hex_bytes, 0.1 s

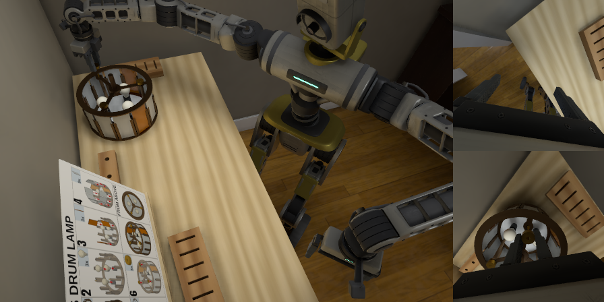R -453 770 924, 0 100 0, 25 0 97, 25. L 274 727 206, -1 100 0, -89 -1 45, 110. Base. Camera 969, 3 81 58, 100 -4 0

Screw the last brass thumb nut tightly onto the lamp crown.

7FC801845800800800FFF800800800800800800000800800800
